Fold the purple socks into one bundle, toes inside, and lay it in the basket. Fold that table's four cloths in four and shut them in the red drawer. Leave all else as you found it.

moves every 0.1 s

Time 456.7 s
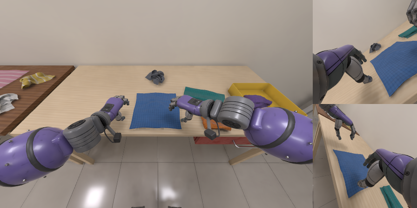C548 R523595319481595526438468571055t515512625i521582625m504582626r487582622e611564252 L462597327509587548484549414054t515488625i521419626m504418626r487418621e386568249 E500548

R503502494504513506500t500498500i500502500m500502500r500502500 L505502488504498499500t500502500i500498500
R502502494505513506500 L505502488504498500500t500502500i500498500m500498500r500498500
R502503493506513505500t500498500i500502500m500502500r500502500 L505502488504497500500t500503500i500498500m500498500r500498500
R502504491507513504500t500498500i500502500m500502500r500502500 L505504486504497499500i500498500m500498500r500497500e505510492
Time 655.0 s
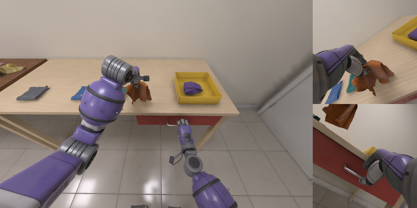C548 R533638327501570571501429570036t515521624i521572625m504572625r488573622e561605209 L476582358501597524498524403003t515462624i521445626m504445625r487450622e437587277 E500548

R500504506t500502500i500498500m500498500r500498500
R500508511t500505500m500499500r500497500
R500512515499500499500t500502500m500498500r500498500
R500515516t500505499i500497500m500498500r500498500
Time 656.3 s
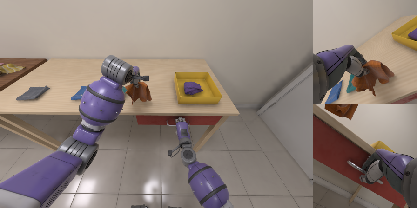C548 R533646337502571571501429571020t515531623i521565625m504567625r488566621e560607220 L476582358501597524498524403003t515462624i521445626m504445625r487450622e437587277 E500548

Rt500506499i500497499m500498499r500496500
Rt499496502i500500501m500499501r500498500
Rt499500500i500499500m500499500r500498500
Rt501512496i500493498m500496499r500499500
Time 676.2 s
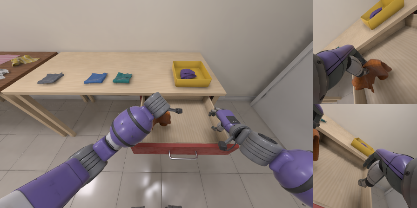C548 R570609321501592539502461592049t515515624i521579625m504579625r487579622e616565220 L504614337500600504498505400003t515462624i521445626m504445625r487450622e444593271 E500548

R514491526490500500500t500499500r500501500 L502506496499500500500
R510494518493500500500 L501504498499500500500
R505496509 L500502499
hold
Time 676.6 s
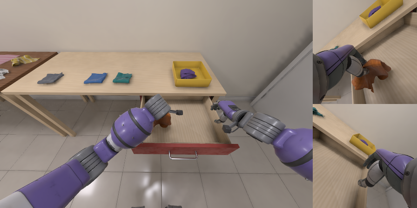C548 R573607327501595531502469595049t515515624i521579625m504579625r487580622e618560229 L505616336500600503498503400003t515462624i521445626m504445625r487450622e444594270 E500548

hold
hold
hold
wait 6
L500504501
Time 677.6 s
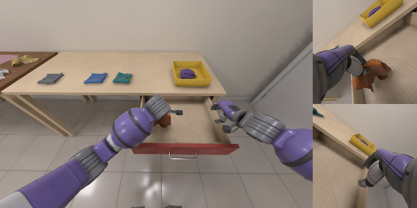C548 R573607327501595531502469595049t515514624i521579625m504579625r487580622e618561229 L505616336500600503498504400003t515462624i521445626m504445625r487450622e444594270 E500548

L500508503499500500500
L500512506498500500500
L500515509497501500500
L500516511497501500500
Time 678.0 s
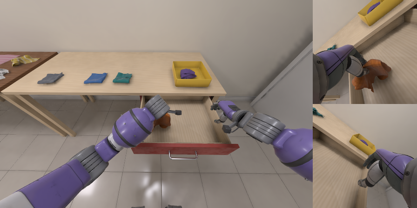C548 R573607327501595531502469595049t515514624i521579625m504579625r487580622e618561229 L505621338500600501498501400003t515462624i521445626m504445625r487450622e445594271 E500548

L500514512497500500500
L500514513497500500500
L501514514496500500500
L500513514496500500500
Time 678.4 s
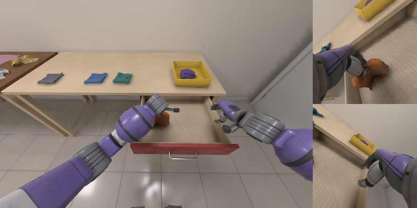C548 R573607327501595531502469595049t515514624i521579625m504579625r487580622e618561229 L505627343500600496498496400003t515462624i521445626m504445625r487450622e448592273 E500548

L500512515497500500500
L500512515498500500500
L500512515
L500512514499500500500
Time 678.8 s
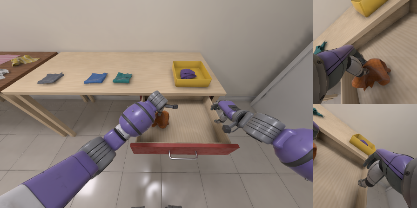C548 R573607327501595531502469595049t515514624i521579625m504579625r487580622e618561229 L505633350500600491498491400003t515462624i521445626m504445625r487450622e451589276 E500548

L500512515499500500500
L500512515
L500512515501500500500
L500511515502500500500
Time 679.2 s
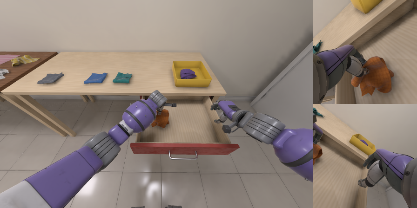C548 R573607327501595531502469595049t515514624i521579625m504579625r487580622e618561229 L505638356499600490498490400003t515462624i521445626m504445625r487450622e455586279 E500548

L500512514503500500500
L500512515504500500500
L500511515504500500500e505493506
L500511514505500500500e504491508
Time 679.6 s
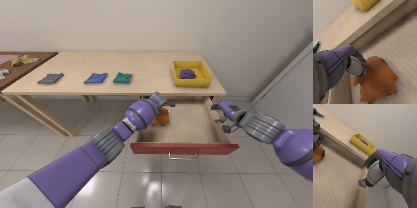C548 R573607327501595531502469595049t515514624i521579625m504579625r487580622e618561229 L505643363499600495498495400003t515462624i521445626m504445625r487450622e459584282 E500548

L500511514506500500500e504491508
L501511514506500499500e506490508
R500501500 L500510514506500499500e507491507
L500508512505500500500e509491506
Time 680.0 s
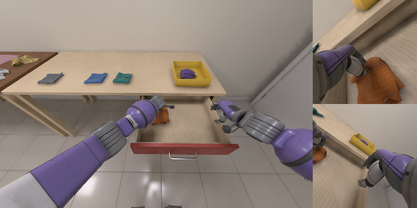C548 R573607327501595531502469595049t515514624i521579625m504579625r487580622e618561229 L505648370500600503498503400003t515462624i521445626m504445625r487450622e461580285 E500548

L500506509504500500500e509493504
L500503505e505496503
Le501499501
L499500500
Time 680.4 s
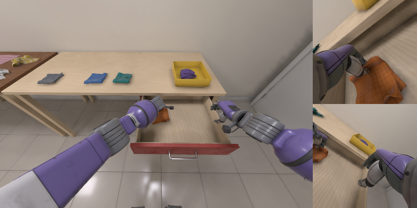C548 R573607327501595531502469595049t515514624i521579625m504579625r487580622e618561229 L505649372500600507498507400003t515462624i521445626m504445625r487450622e463578286 E500548

hold
L500500500
hold
L501502501501500500500
L501504502502499500500
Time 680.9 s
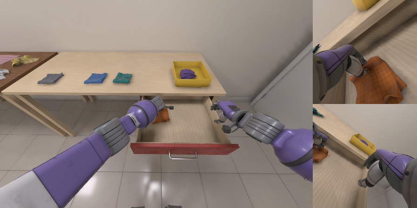C548 R573607327501595531502469595049t515514624i521579625m504579625r487580622e618561229 L505650372500600507498507400003t515462624i521445626m504445625r487450622e464577286 E500548

L501504503502499500500
L501504504502500500500t500499500e505496503
L500502505504500500500t500501500i500500499m500499500r500498500e502497503
L499501505506500500500i500499500r500494500e501499501
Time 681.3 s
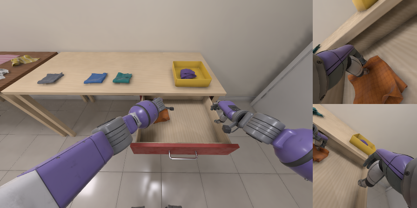C548 R573607327501595531502469595049t515514624i521579625m504579625r487580622e618561229 L506651374500599511498511401003t515463625i521444626m504445625r487450622e466576287 E500548

L500500505505500500500t500506500i500493500m500493500r500487501e502498500
L500500504504500500500t500502500i500497500m500497500r500493500e503498501
L500499504504500500500t500506500i500493500m500493500r500492499e503498501
L500499505504500500500t500502500i500498500m500499500r500498499e504498501
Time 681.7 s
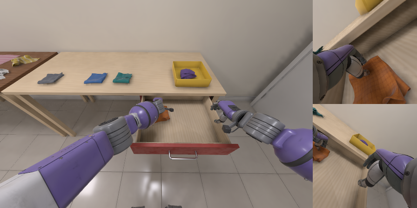C548 R573607327501595531502469595049t515514624i521579625m504579625r487580622e618561229 L506651376500598519498519402013t515467625i521439625m504439625r487439622e467575287 E500548

L500500504503500500500t500507500i500493500m500494500r500493500e505498501
L501499504503500500500t500502500i500499500m500499500r500498500e505498501
L500498504504500500500t500506500i500494500m500493500r500493500
L499498504504500500500t500502500i500499500m500498500r500498500
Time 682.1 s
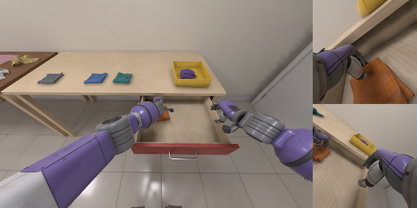C548 R573607327501595531502469595049t515514624i521579625m504579625r487580622e618561229 L506650378500597524498524403023t515472625i521434626m504434625r487434621e469574287 E500548

L499494504505500500500t500507500i500493500m500493500r500494500
L500489502507500500500t500502500i500498500m500499500r500499500
L500484497508500500500t500506500i500494500m500494500r500494500e470507501
L500479491508500500500t500505500i500495500m500495500r500495500e464506501
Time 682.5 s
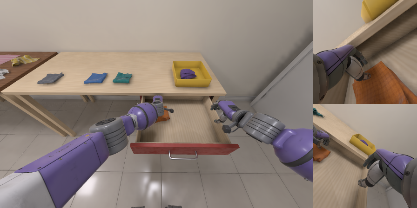C548 R573607327501595531502469595049t515514624i521579625m504579625r487580622e618561229 L506646379500594533498533406033t515477625i521429626m504430625r487429622e461577287 E500548

L500473482507500500500
L500466474506500500500m500494500
L497463469503500500500
L494460468m500499500e461498497
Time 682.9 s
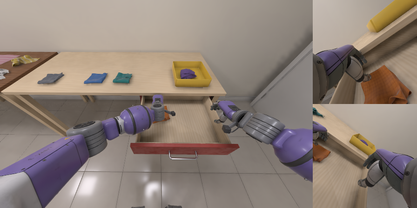C548 R573607327501595531502469595049t515514624i521579625m504579625r487580622e618561229 L505633369500591541499541409042t515481625i521425626m504424625r487425622e444579286 E500548

L489456471m500501500e462492500
L484455475e464489500
L478459482e466487499
L476465488e470487498
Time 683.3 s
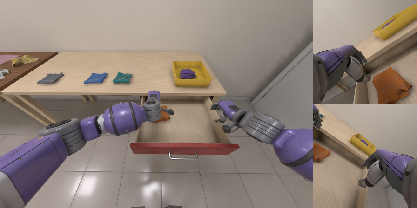C548 R573607327501595531502469595049t515514624i521579625m504579625r487580622e618561229 L500616359501591541499541409042t515482625i521425626m504425625r487424622e428575286 E500548

L483479494e481491498
L494493498
hold
hold
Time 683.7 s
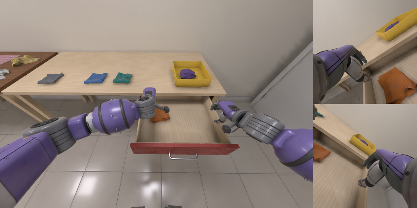C548 R573607327501595531502469595049t515514624i521579625m504579625r487580622e618561229 L494609357500591540498540409042t515482625i521425626m504425625r487424622e423573285 E500548

R499496500 L496498502497500500500
R498491500 L492496503493500500500
R497485500 L488494504489500500500
R497482500501500500500 L485492505486500500500t500499500i500501500m500501500
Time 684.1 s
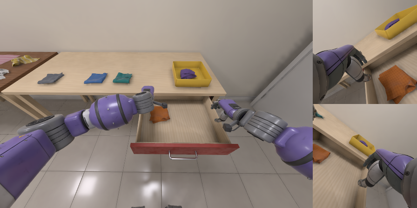C548 R573605327501595531502469595049t515514624i521579625m504579625r487580622e619559230 L492608358500594534498534406042t515482625i521425626m504425625r487424622e422570286 E500548

R496480499502499500500 L483491505485500500500
R496480499e505487503 L483492505485500500500
R497484500501500500500e504490503 L486493504488500500500
R498489500 L491494503491500500500
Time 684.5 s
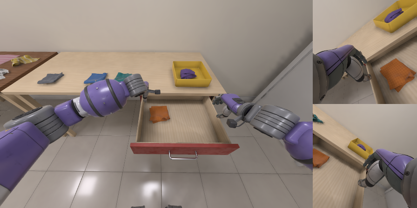C548 R571596327501594533502467594049t515514624i521579625m504579625r487580622e620555231 L485605359500599513499513401040t515481625i521426626m504426625r487424622e419564289 E500548

R499494500 L496497501
L499499500
L500500500500500500500
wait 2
B504503500
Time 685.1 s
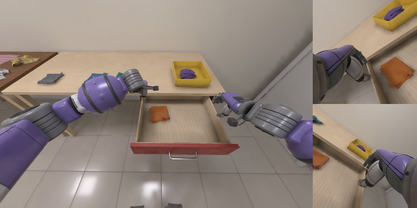C548 R571594327501594533502467594049t515514624i521579625m504579625r487580622e620554231 L483604359500600507498507400040t515481625i521426626m504426625r487424622e419563290 E500548

B510508500
B517513500
R499500502500500500500 L498501502 B524519500
B529523500
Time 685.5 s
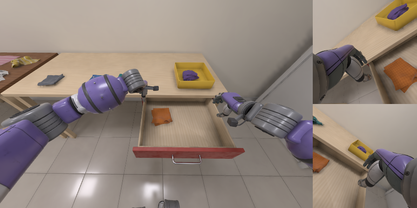C548 R571594327501594534502466594049t515514624i521579625m504579625r487580622e620554231 L483604359500600507498507400040t515481625i521426626m504426625r487424622e419563290 E500548

B535528501
B539531501
R499501501 B543534500
B545535500
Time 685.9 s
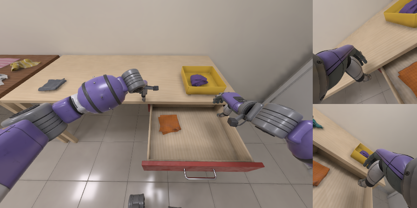C548 R571594327501594534502466594049t515514624i521579625m504579625r487580622e620554231 L483604359500600507498507400040t515481625i521426626m504426625r487424622e419563290 E500548

B546536500
B547537501
B545536501
B543534500
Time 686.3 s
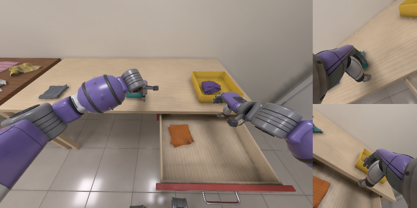C548 R571594327501594534502466594049t515514624i521579625m504579625r487580622e620554231 L483604359500600507498507400040t515481625i521426626m504426625r487424622e419563290 E500548

B539531500
B536528500
B532525500
B526521500
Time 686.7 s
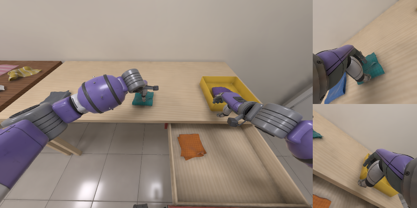C548 R571594327501594534502466594049t515514624i521579625m504579625r487580622e620554231 L483604359500600507498507400040t515481625i521426626m504426625r487424622e419563289 E500548

B520516501
B513510501
B506504500
hold
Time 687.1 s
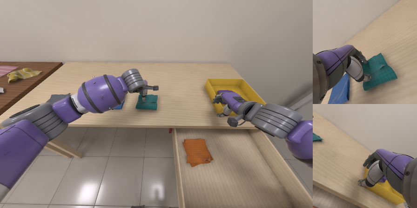C548 R571594327501594533502467594049t515514624i521579625m504579625r487580622e621554230 L483604359500600507498507400040t515481625i521426626m504426625r487424622e419563289 E500548

hold
hold
hold
L501504504499500500500
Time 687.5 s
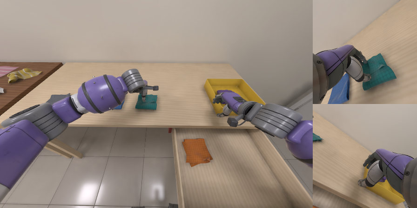C548 R571594327501594534502466594049t515514624i521579625m504579625r487580622e620554231 L483604359500600507498507400040t515481625i521426626m504426625r487424622e419563290 E500548

L502509506
L502515508498500500500
L502519509497501500500
L501522508
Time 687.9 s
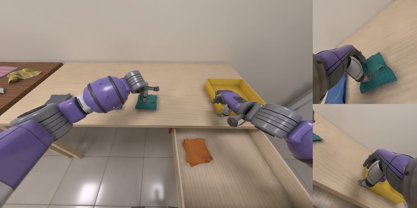C548 R571594327501594534502466594049t515514624i521579625m504579625r487580622e620554231 L484609362500600504498504400040t515481625i521426626m504426625r487424622e423564290 E500548

L501522505498500500500
L500519502
L500513500
L499507500500500500500
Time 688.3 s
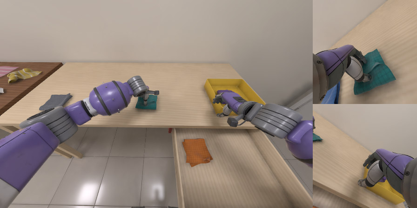C548 R571594327501594534502466594049t515514624i521579625m504579625r487580622e620554231 L484617364500600502498502400040t515481625i521426626m504426625r487424622e425567290 E500548

hold
hold
hold
L500501500
hold
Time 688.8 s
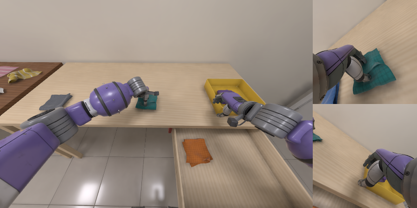C548 R571594327501594534502466594049t515514624i521579625m504579625r487580622e620554231 L484618364500600502498502400040t515481625i521426626m504426625r487424622e425567290 E500548

L500502500
L500503500
L500503500
L500503500
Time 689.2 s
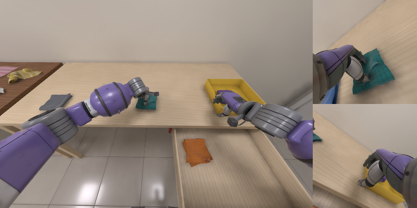C548 R571594327501594534502466594049t515514624i521579625m504579625r487580622e620554231 L484619364500600502498502400040t515481625i521426626m504426625r487424622e425568290 E500548

L500503498
L500503495t501500500i499500500
L500503492
L500503488
